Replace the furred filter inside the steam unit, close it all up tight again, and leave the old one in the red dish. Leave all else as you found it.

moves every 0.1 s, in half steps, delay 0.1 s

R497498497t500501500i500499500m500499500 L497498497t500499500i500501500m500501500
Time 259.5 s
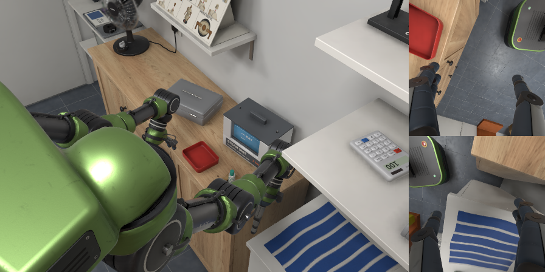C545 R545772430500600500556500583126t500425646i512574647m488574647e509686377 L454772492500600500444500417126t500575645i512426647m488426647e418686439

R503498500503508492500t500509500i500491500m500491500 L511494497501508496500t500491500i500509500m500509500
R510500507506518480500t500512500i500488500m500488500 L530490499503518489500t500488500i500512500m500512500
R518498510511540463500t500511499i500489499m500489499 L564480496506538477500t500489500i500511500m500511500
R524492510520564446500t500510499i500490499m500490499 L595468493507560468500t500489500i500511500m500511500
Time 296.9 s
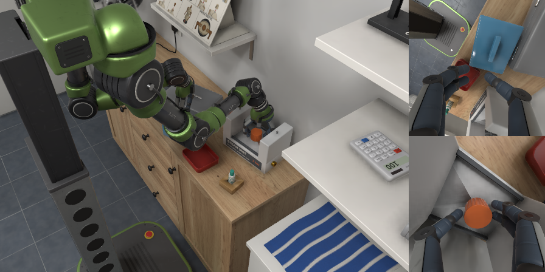C545 R548783533491600503404490526051t500466645i512534647m488534647e485712468 L476763547497600493546507589027t500523646i512478647m488479647e387726520

R497498497499644499500
R496496496499646499500
R496496496499646499500
R496496496499646499500
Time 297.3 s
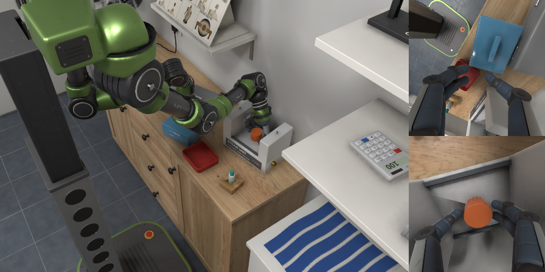C545 R548783534497600509461491592052t500465646i512534647m488534647e494702479 L476763547497600493546507589027t500523646i512478647m488479647e387726520

R497496497500644500500
R496496496500644500500
R497496497500644500500
R496498496499642501500
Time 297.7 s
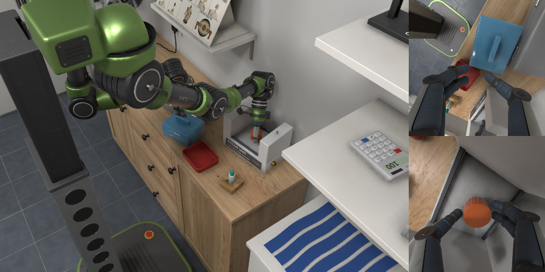C545 R548783534504600509530490595052t500465646i512534647m488534647e499696483 L476763547497600493546507589027t500523646i512478647m488479647e387726520

R497496497500634503500
R496498496500610503500
R497498497501582501500
R497498497500548500500
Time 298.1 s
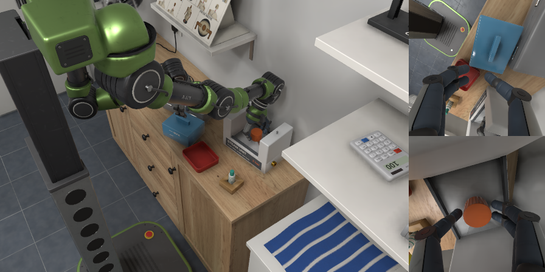C545 R548783534508600504587491549052t500465646i512534647m488534647e503694481 L476763547497600493546507589027t500523646i512478647m488479647e387726520

hold
R499498499500508500500
hold
hold
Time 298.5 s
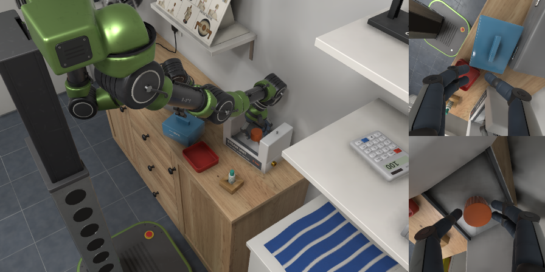C545 R548783533509600502595491530052t500465646i512534647m488534647e503696479 L476763547497600493546507589027t500523646i512478647m488479647e387726520

hold
Rt500506500i500495500m500495500
hold
Rt500506500i500495500m500495500
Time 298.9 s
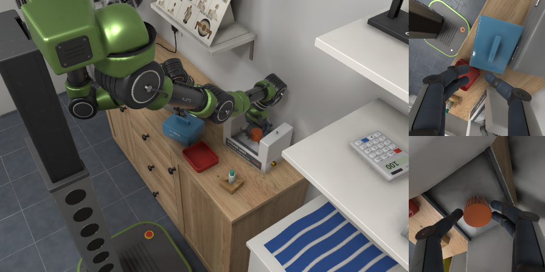C545 R548783534508600502595491530047t500468646i512532647m488532647e503696479 L476763547497600493546507589027t500523646i512478647m488479647e387726520

Rt500506500i500495500m500495500
Rt500501500i500495500m500495500
Ri500499500m500495500
Rt500508498i500495499m500495499
R497498497500496500500t500523492i500485495m500486495
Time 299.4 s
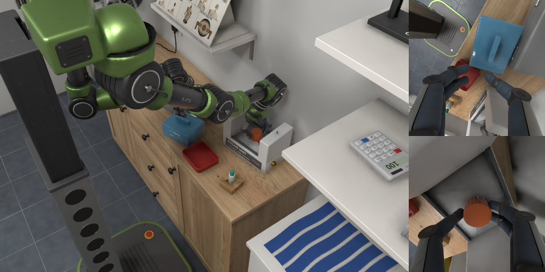C545 R548783534508600502595491530039t500470646i512528647m488526647e503696479 L476763547497600493546507589027t500523646i512478647m488479647e387726520

R497496497500480500500t500534485i500475491m500477491
R499496499501456499500t500536483i500473490m500474490
R500496497501422499500t500534484i500472490
R501494499500394500500
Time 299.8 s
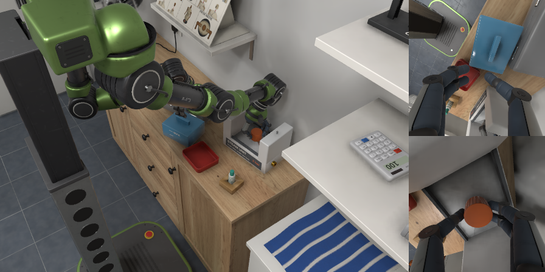C545 R548783533508600503590491542036t500474645i512527646m488526646e503695480 L476763547497600493546507589027t500523646i512478647m488479647e387726520

R501494499500372500500
R501494499500362500500
R501494499500358500500
R501494499499358499500
